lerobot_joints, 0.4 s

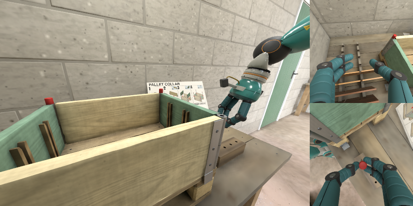R joints 41 113 -59 118 -63 43 -136, 338 -428 912, 19 27 -94, 81 -59 0, 7, tips 0 -12 146, 12 13 147, -12 13 147. L joints 101 103 -91 134 -115 43 -36, 477 287 1082, 71 -19 -68, -27 -96 -1, 38, tips 0 28 145, 12 -27 146, -12 -27 146. Torso joints 481. Base. Head -31 17. Camera 188 -49 1081, 81 -50 -30, -52 -85 0
{"right_j1.pos": 40.5, "right_j2.pos": 113.3, "right_j3.pos": -59.0, "right_j4.pos": 117.6, "right_j5.pos": -63.3, "right_j6.pos": 42.6, "right_j7.pos": -136.3, "right_grip.pos": 6, "right_thumb_x.pos": 0.0, "right_thumb_y.pos": -11.9, "right_thumb_z.pos": 145.6, "right_index_x.pos": 11.5, "right_index_y.pos": 12.8, "right_index_z.pos": 147.4, "right_middle_x.pos": -11.5, "right_middle_y.pos": 12.6, "right_middle_z.pos": 146.6, "left_j1.pos": 101.5, "left_j2.pos": 102.8, "left_j3.pos": -90.6, "left_j4.pos": 133.6, "left_j5.pos": -114.5, "left_j6.pos": 43.2, "left_j7.pos": -36.4, "left_grip.pos": 30, "left_thumb_x.pos": 0.0, "left_thumb_y.pos": 27.9, "left_thumb_z.pos": 145.4, "left_index_x.pos": 11.5, "left_index_y.pos": -26.8, "left_index_z.pos": 146.4, "left_middle_x.pos": -11.5, "left_middle_y.pos": -26.8, "left_middle_z.pos": 146.5, "t1.pos": 480.9, "forward.pos": 0.0, "left.pos": 0.0, "turn_left.pos": 0.0, "pan.pos": -31.5, "tilt.pos": 17.3}

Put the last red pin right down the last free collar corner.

{"right_j1.pos": 45.6, "right_j2.pos": 121.0, "right_j3.pos": -53.8, "right_j4.pos": 118.0, "right_j5.pos": -53.8, "right_j6.pos": 52.3, "right_j7.pos": -138.7, "right_grip.pos": 0, "right_thumb_x.pos": 0.0, "right_thumb_y.pos": 4.1, "right_thumb_z.pos": 137.6, "right_index_x.pos": 11.5, "right_index_y.pos": -2.3, "right_index_z.pos": 141.4, "right_middle_x.pos": -11.5, "right_middle_y.pos": 0.2, "right_middle_z.pos": 141.3, "left_j1.pos": 101.5, "left_j2.pos": 102.8, "left_j3.pos": -90.6, "left_j4.pos": 133.6, "left_j5.pos": -114.5, "left_j6.pos": 43.2, "left_j7.pos": -36.4, "left_grip.pos": 30, "left_thumb_x.pos": 0.0, "left_thumb_y.pos": 27.5, "left_thumb_z.pos": 145.5, "left_index_x.pos": 11.5, "left_index_y.pos": -26.9, "left_index_z.pos": 146.3, "left_middle_x.pos": -11.5, "left_middle_y.pos": -26.9, "left_middle_z.pos": 146.4, "t1.pos": 481.0, "forward.pos": 0.0, "left.pos": 0.1, "turn_left.pos": 0.0, "pan.pos": -31.5, "tilt.pos": 17.3}
